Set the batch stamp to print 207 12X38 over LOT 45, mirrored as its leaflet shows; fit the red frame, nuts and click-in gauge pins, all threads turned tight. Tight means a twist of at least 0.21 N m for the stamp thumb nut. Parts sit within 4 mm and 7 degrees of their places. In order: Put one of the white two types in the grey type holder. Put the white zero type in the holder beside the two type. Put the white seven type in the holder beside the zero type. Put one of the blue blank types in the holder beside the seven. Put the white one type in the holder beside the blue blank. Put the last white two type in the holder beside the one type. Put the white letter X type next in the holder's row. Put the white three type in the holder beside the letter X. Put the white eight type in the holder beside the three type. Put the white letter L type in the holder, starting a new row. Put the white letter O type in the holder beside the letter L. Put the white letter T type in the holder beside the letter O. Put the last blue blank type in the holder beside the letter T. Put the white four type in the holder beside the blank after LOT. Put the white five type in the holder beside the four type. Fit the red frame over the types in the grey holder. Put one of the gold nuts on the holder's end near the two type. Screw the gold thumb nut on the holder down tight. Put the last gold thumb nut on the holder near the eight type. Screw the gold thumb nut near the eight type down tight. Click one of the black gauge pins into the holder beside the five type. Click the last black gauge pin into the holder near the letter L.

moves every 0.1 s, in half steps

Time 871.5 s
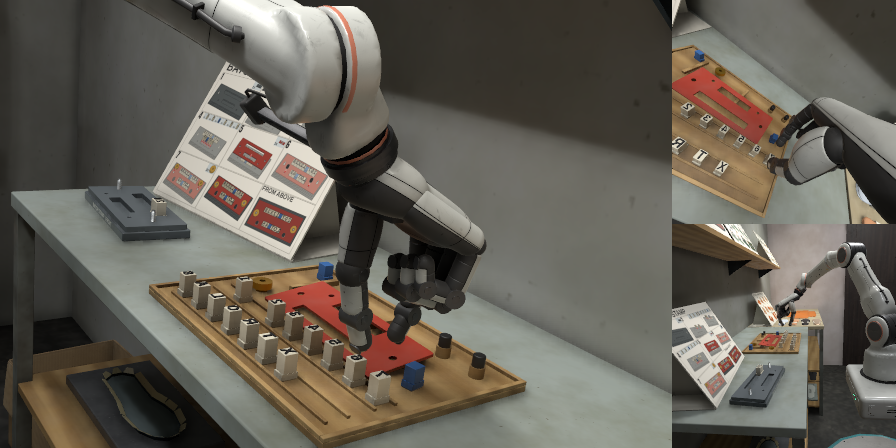C516 R519581424499600501582501558009t529543677i530590678m507558591r486554583l470553578e406492445

R505526494
hold
hold
hold
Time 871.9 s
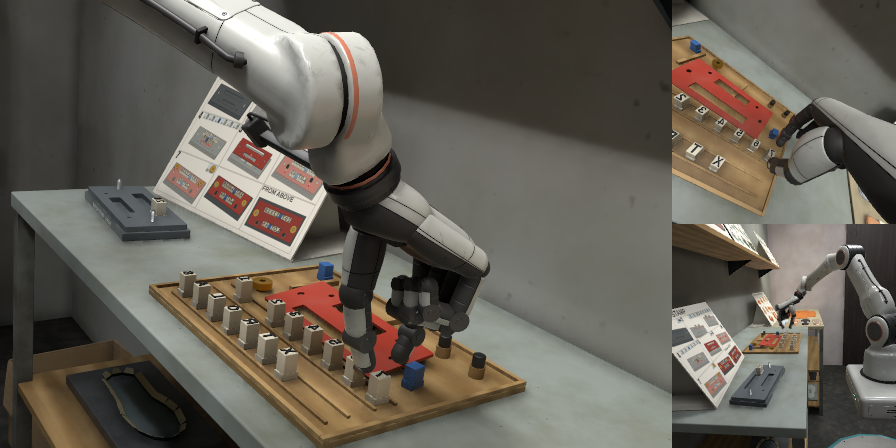C516 R520584423499600500582500557009t529543677i530590678m507558591r486554583l470553578e407493444

hold
hold
R496498504
hold
R496496504
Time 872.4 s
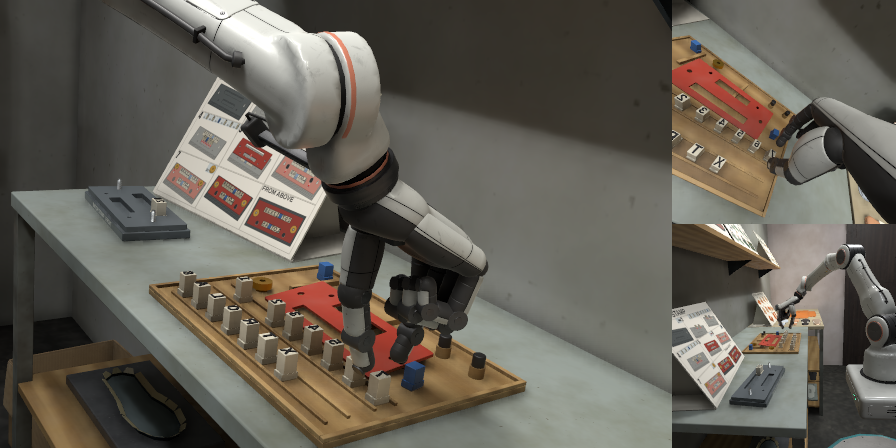C516 R520585423500600500582500557009t529543677i530590678m507558591r486554583l470553578e406493445

hold
hold
hold
R499512499
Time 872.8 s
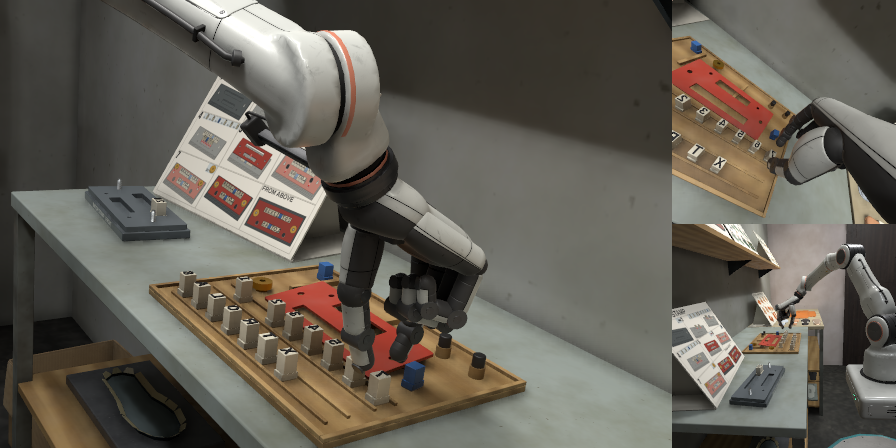C516 R520584424500600500582500557009t529543677i530590678m507558591r486554583l470553578e406493445

R500526500
R499530501
R499524501500500497500
R497514500
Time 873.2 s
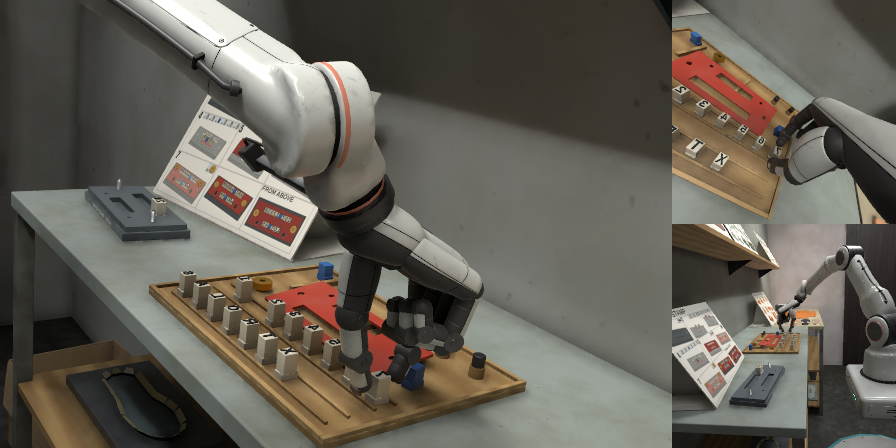C516 R520591424500600500582500557009t529543677i530590678m507558591r486554583l470553578e408494444

hold
hold
hold
R499498501t500506500i500493500
hold
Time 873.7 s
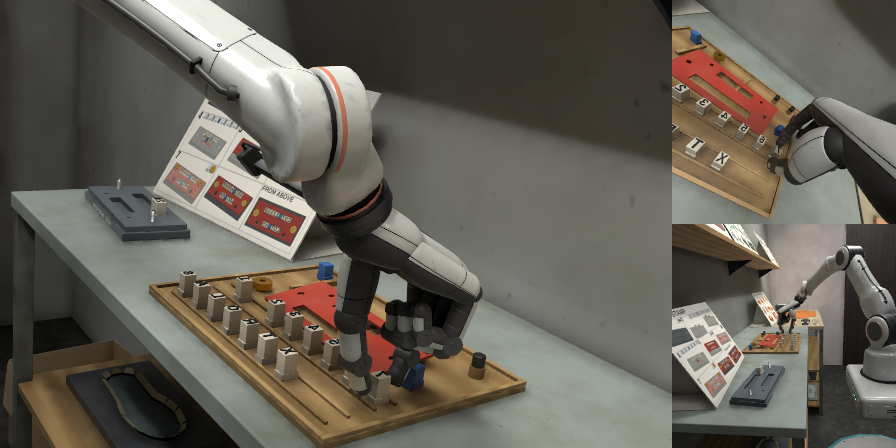C516 R520591423501600500582500557007t529545677i530589678m507558591r486554583l470553578e408494444

Ri500494500
hold
Rt499502499i499497500
Rt499503499i499496500
